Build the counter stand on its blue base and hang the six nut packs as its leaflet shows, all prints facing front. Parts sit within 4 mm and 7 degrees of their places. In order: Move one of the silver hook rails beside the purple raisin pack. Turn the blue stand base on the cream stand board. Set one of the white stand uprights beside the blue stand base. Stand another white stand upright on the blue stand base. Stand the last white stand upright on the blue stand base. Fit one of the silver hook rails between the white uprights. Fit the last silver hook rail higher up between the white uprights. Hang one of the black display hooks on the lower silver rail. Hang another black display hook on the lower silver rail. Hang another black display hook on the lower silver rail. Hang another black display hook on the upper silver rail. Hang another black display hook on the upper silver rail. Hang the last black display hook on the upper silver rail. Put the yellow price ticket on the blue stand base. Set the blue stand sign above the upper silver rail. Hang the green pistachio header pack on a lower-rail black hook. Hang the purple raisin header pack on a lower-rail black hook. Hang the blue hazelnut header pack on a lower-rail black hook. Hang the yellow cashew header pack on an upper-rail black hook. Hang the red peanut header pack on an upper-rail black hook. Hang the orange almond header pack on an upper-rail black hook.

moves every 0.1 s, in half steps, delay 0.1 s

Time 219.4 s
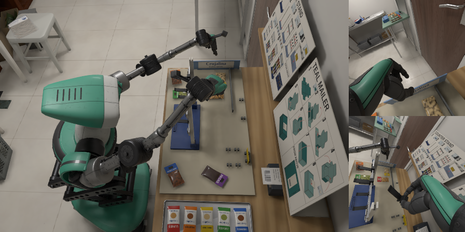C555 R516715426496598517553487584004t515533624i516559625m506545563r490542556l478542551e450727375 L538781549531595499495500400015t515475624i515432625m506457575r490459566l479461560e450783531

R427480547499466487500
R429504533494470485500e517522458
R432528523489474481500e520530441
R438546514485478476500e520536441
R446560506483482475500
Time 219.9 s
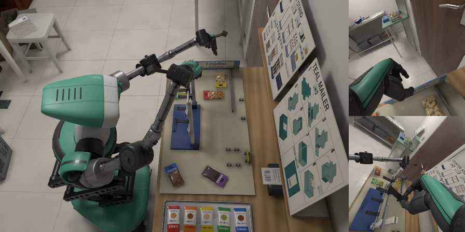C555 R495717437510599510523488597004t515533624i516559625m506545563r490542556l478542551e454733364 L538781549531595499495500400015t515475624i515432625m506457575r490459566l479461560e450783531

R453566503483484475500
R463568501483484475500
R484556498485486480500
R507540497491490489500
R516524497495494493500
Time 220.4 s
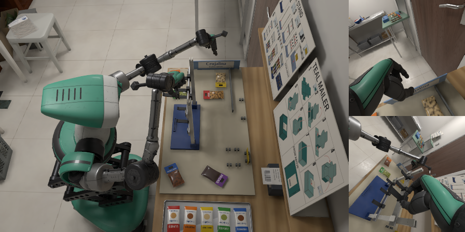C555 R490732436529596499508499600004t515533624i516559625m506545563r490542556l478542551e458742355 L538781549531595499495500400015t515475624i515432625m506457575r490459566l479461560e450782531

R511510500
hold
hold
hold
R513500501503502503500
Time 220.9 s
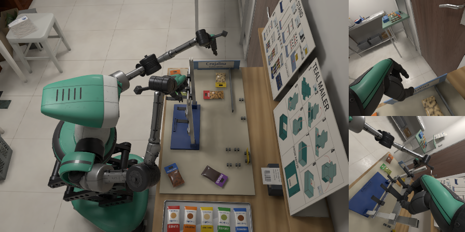C555 R491734436530595498507499600004t515533624i516559625m506545563r490542556l478542551e458743355 L538781549531595499495500400015t515475624i515432625m506457575r490459566l479461560e450782531

R527500501509502505500
R530500500
R525502498503500501500
R514506498
R504510500
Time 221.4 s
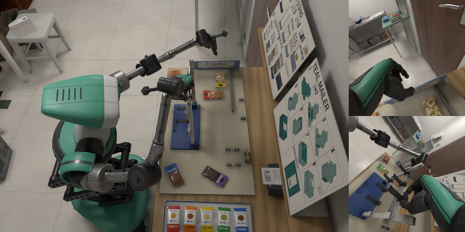C555 R498734436528596502508496600004t515533624i516559625m506545563r490542556l478542551e459745356 L539781549531595499495500400015t515475624i515432625m506457575r490459566l479461560e450782531

R500510500
R499510498
R499512498
R498516501
R500518500
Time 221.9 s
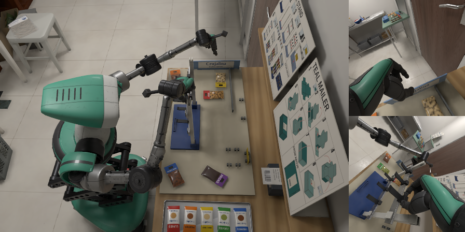C555 R498738436528596502508495600004t515533624i516559625m506545563r490542556l478542551e459747354 L538781549531595499495500400015t515475624i515432625m506457575r490459566l479461560e450782531

R500518500e500506489
R500510500
hold
hold
R500502500
Rt502508498i501492498r500501500
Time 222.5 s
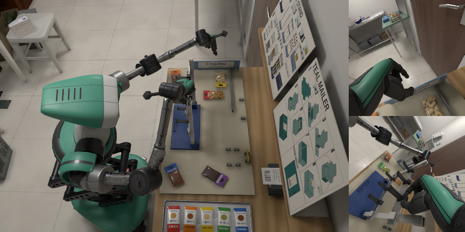C555 R498740436528596502508496600004t515534624i516559625m506545563r490542556l478542551e459748353 L538781549531595499495500400015t515475624i515432625m506457575r490459566l479461560e450782531

Rt500503499i500497499
R500500500t500499500i500501500r500499500
R500498500t500498500r500499500
Rt500498500i500501500
R497498499t500497500i500502500
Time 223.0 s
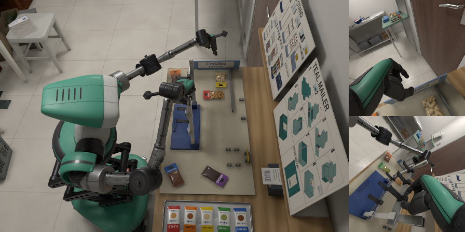C555 R498740436528596502508496600007t515532624i516562626m506545563r490541556l478542551e459748353 L539781549531595499495500400015t515475624i515432625m506457575r490459566l479461560e450782531

R498498496
R498498494m500500501r500500501l500500501
R498498494m500501503r500500503
R498500496i499501500m500499507r500499504l501498505
R499500498
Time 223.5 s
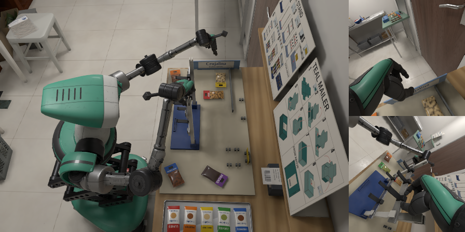C555 R498740435528596502508496600010t515530624i516564626m506545566r490541559l478541553e459748352 L539781549531595499495500400015t515475624i515432625m506457575r490459566l479461560e450782531

hold
Rm500500502r500500503l500500502
Rt500498500i500502499m500500502r500500504l500500502
Rt500496500i500504499m500499503r500500504l500499502
Rm500500502l500500502
Ri500502500m500500502r500500502
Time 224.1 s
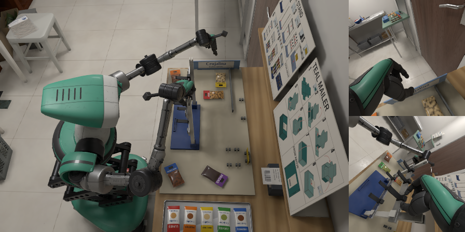C555 R498740435528596502508496600014t515526624i515568625m507543573r490540565l478539558e459748352 L539781549531595499495500400015t515475624i515432625m506457575r490459566l479461560e450782531

Rl501500501
R499498503
hold
R499496503
R497494503
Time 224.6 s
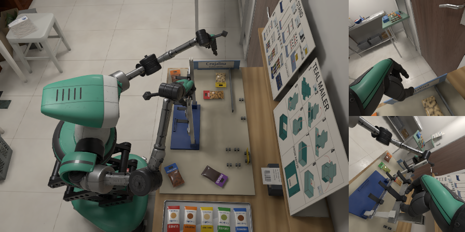C555 R498740436528596502508496600015t515526624i515568625m507544574r490540566l479539559e459748353 L539781549531595499495500400015t515475624i515432625m506457575r490459566l479461560e450782531

R493478503
R487460501
R483450501
R481446502
R483446501
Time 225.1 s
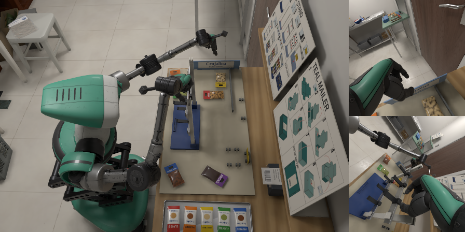C555 R494730436528596502508495600015t515526624i515568625m507544574r490540566l479539559e458741357 L538781549531595499495500400015t515475624i515432625m506457575r490459566l479461560e450782531

R485452500
R489472500
hold
hold
R500500500
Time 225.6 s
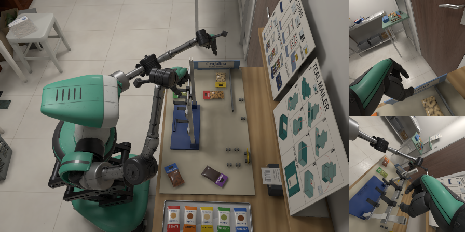C555 R492723436528596502508495600015t515526624i515568625m507544574r490540566l479539559e456737359 L539781549531595499495500400015t515475624i515432625m506457575r490459566l479461560e450782531

hold
Rt500496501i500506502m499500505
Rt500484502i501516503m499505523
Rt500473501i504528501m497528544
Rt501470498i507526498m498549544
Rt501476497i506521497m500555527
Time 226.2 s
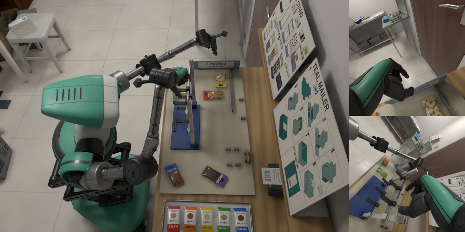C555 R492723436528596502508495600053t515506626i517591628m503557610r490540566l479539559e456737359 L539781549531595499495500400015t515475624i515432625m506457575r490459566l479461560e450782531

Ri505511497
Rm503518500
hold
Rm501503499
hold
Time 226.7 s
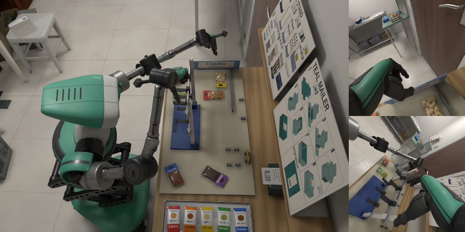C555 R492723436528596502508495600096t516488623i524606624m506606625r490540566l479539559e456737359 L539781549531595499495500400015t515475624i515432625m506457575r490459566l479461560e450782531

hold
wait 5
R519490494503510507500t499508501i500492501m500496500
R538484488506518515500t499514501i500487501m500491500
R552484484510522518500t500516501i500485501m500487500
R559486481512526519500t500513500i500487500m500487500
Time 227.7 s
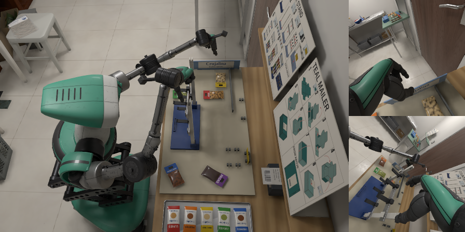C555 R499721434519598504519492598080t515500624i524593625m506598625r490540566l479539559e456736362 L538781549531595499495500400015t515475624i515432625m506457575r490459566l479461560e450782531

R560494478512528519500t500513500i500487500m500488500
R559502476512530519500t500514500i500488500m500488500e496494506
R557512475513530516500t500514500i500488500m500488500
R553522472513530516500t500511500i500488500m500488500
R552534473515530515500t500509500i500488500m500488500
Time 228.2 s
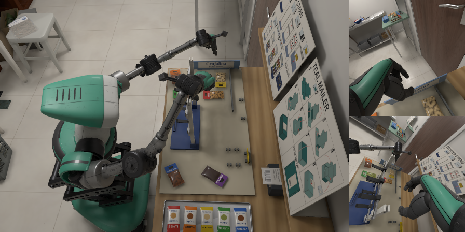C555 R516724427503599515550486585038t515521624i524571625m506576625r490540566l479539559e456736363 L538781549531595499495500400015t515475624i515432625m506457575r490459566l479461560e450782531

R551542471515532515500t500509500i500489500m500488500
R546554471515532513500t500508500i500495500m500488500
R544564470516532513500t500503500i500497500m500495500
R539576470518530512500t500503500m500496500
R538584468517530510500t500503499i500497499m500499499e503564437
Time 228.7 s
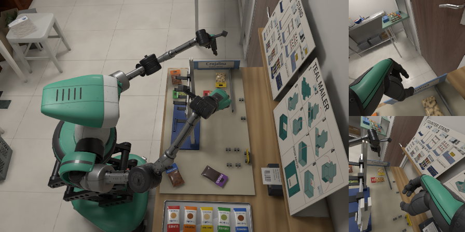C555 R528741420497595530574482564019t515529624i524563625m506564625r490540566l479539559e460750351 L539781549531595499495500400015t515475624i515432625m506457575r490459566l479461560e450782531

R538588466516532511500t500501500i500499500m500498500e495560439
R536588467518532512500t500502500i500499500m500499500e495560448
R538588468518530512500t501505499i499497500m500497500r500500498l500500499e488560453
R543586468518530512500t500500501i500501500m500500501r500500501l500500501
R543582468520530511500t500499500i500501500m500501500r500500501l500500501
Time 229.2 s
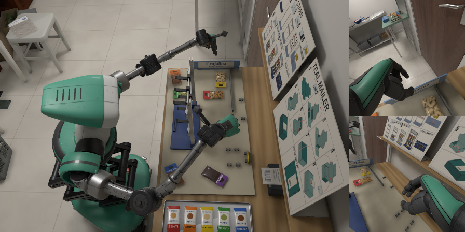C555 R539765412498588547592483536014t515533624i523561625m506562625r490540566l479539559e458766338 L538781549531595499495500400015t515475624i515432625m506457575r490459566l479461560e450782531

R545578467523528512500m500501500r500500501l500500501
R548574466523526512500t500499500
R551570467523526514500
R555566465523526514500
R556564469525524513500
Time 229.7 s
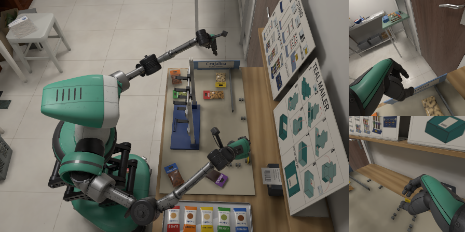C555 R554784403501575566599490510017t515531624i524562625m506563625r490540566l479539560e456778335 L538781549531595499495500400015t515475624i515432625m506457575r490459566l479461560e450782531

R556566473525522513500e504528514
R552570480523522512500
R537566490517516508500
R521556504511510504500
R509530505
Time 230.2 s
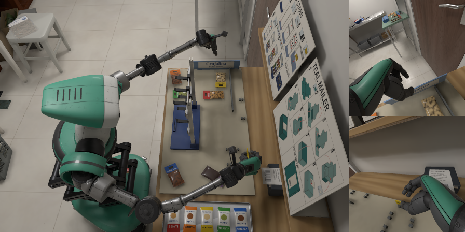C555 R564801400506564577600498494017t515531624i524562625m506563625r490540566l479539560e457786340 L539781549531595499495500400015t515475624i515432625m506457575r490459566l479461560e450783531

R503508503501502502500
hold
R498498501
hold
R498502501499500498500
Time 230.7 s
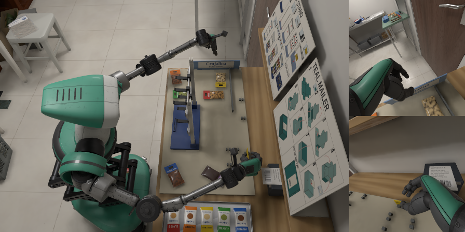C555 R565801401506564577600499494017t515531624i524562625m506563625r490540566l479539560e458787340 L539781549531595499495500400015t515475624i515432625m506457575r490459566l479461560e450783531

R500522509
R501542517501498497500
R502546519
R501538517
R498520512
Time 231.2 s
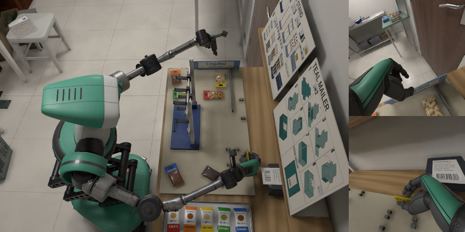C555 R565810404506564577600497495017t515531624i524562625m506563625r490540566l479539560e457791343 L539781549531595499495500400015t515475624i515432625m506457575r490459566l479461560e450783531

hold
hold
hold
Rt500503500i500498500m500497500
R500498500t500505500i500496500m500495500
Rt500505500i500496500m500495500
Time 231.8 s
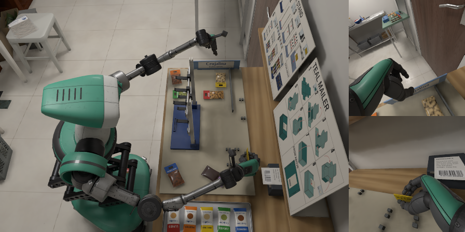C555 R565811405506564577600497495012t515533624i524561625m506560625r490540566l479539560e457792343 L539781549531595499495500400015t515475624i515432625m506457575r490459566l479461560e450783531

Rt500505500i500495500m500495500
Rt500505500i500495500m500495500
Rt500505500i500495500m500495500
Rt500505500i500495500m500495500
Rt500503499i500499499m500498499
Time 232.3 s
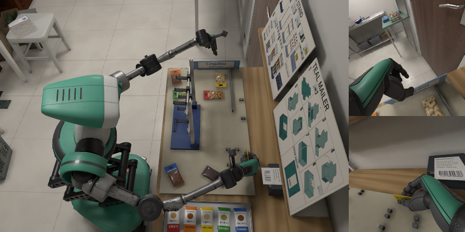C555 R565811405506564577600497495000t515539625i524554626m506554626r490540566l479539560e457792343 L539781549531595499495500400015t515475624i515432625m506457575r490459566l479461560e450783531

Rt501509496i499496498m500496497r500500498l500500498
Rt501516493i498494497m499493495r500500497l501500497
R500494500t502517493i498493497m499492496r500500497
R500470500i498492497r500500497l501501497
R497446499r500500497
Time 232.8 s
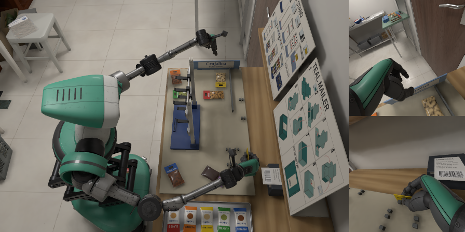C555 R565807405506564577600497495000t515541624i523554625m506554625r490540562l479540556e458791343 L539781549531595499495500400015t515475624i515432625m506457575r490459566l479461560e450783531

R491448500501502502500r500500497l500500498
R484466503501506506500r500500497l500500498e496478482
R466488506503510516500e488484468
R445496509504514524500r500501497l500501498
R425506509504514529500
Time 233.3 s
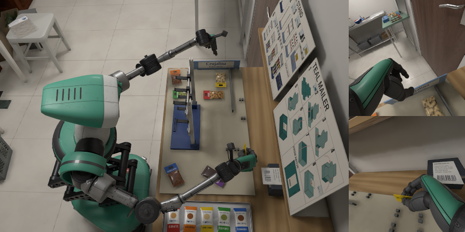C555 R557801406505563578599508487000t515541624i523554625m506554625r490540559l479540553e455786336 L539781549531595499495500400015t515475624i515432625m506457575r490459566l479461560e450783531

R412504508501510528500
R401500504496502521500r500501498l500501498
R396494497491492515500
R394490492488484507500e460484448
R393486490486478504500t501515494r499502499e459480450
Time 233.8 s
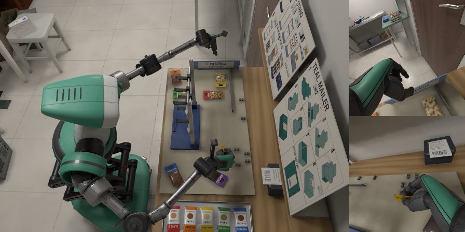C555 R531801407494566575596524486000t515541624i523554625m506554625r490541556l478541551e445784321 L539781549531595499495500400015t515475624i515432625m506457575r490459566l479461560e450783531

R390484489483472501500
R392484488481470497500
R391482486482468495500
R391480486482468495500
R391482491482468495500
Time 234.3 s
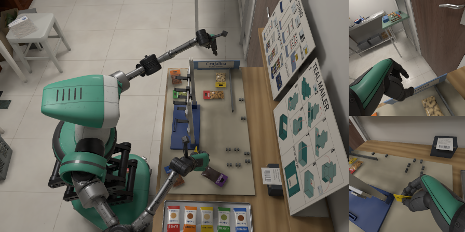C555 R498797402478579557598520510000t515541624i523554625m506554625r490543556l478542551e433780310 L538781549531595499495500400015t515475624i515432625m506457575r490459566l479461560e450783531

R391482500483468492500e460478474
R393482514486470489500e467478479
R398482531489476485500e479484487
R417488556495488483500e505492502
R441494576503498481500
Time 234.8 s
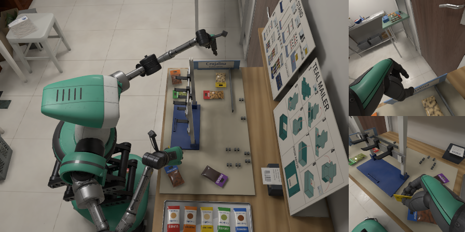C555 R472794411481587545596508525000t515541624i523554625m506554625r490543556l478542551e426776306 L538781549531595499495500400015t515475624i515432625m506457575r490459566l479461560e450782531

R472502591511508480500
R498504601518516481500 L500500500
R512506604521520482500
R515510600522522482500
R516512598522524482500e571534589
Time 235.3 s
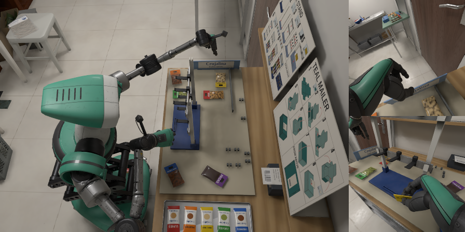C555 R473796435501581559599490512000t515541624i523554625m506554625r490543556l478542551e446782322 L539781549531595499495500400015t515475624i515432625m506457575r490459566l479461560e450782531

R518512592521522482500e563534595
R519514574518518486500e544532581
R520520552513514490500
R519528524
R516534506
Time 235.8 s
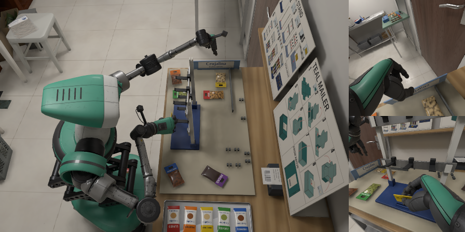C555 R479801453519571568598479496000t515541624i523554625m506554625r490543556l478542551e456790339 L538781549531595499495500400015t515475624i515432625m506457575r490459566l479461560e450783531

R508524499
hold
R500500500
hold
R500500500499502498500
R501502502499504494500
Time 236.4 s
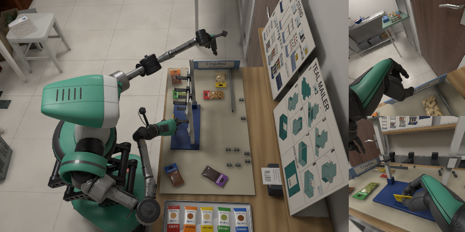C555 R480804453519571567597478495000t515541624i523554625m506554625r490543556l478542551e455792339 L538781549531595499495500400015t515475624i515432625m506457575r490459566l479461560e450782531

R501504506499506492500
R500502504499504494500
R499500503
hold
hold
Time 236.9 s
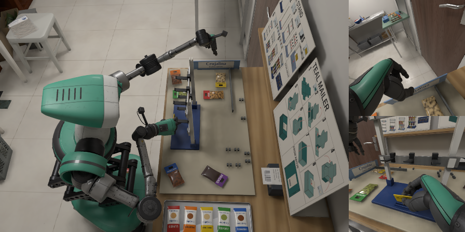C555 R480804454524571567596474493000t515541624i523554625m506554625r490543556l478542551e456793341 L538781549531595499495500400015t515475624i515432625m506457575r490459566l479461560e450783531

R499504498498500501500
R499508498
R500510500
R498508501
R496506500
R494504501e501496497
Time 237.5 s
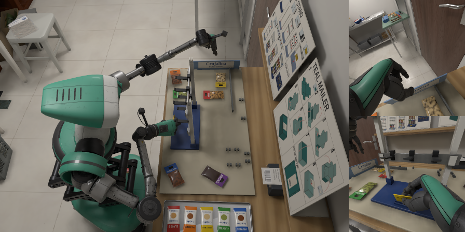C555 R479806454524571566596474493000t515541624i523554625m506554625r490543556l478542551e455794341 L538781549531595499495500400015t515475624i515432625m506457575r490459566l479461560e450782531

R494502501
hold
R498502501499500503500
R498502501501500506500
R503502503503500512500
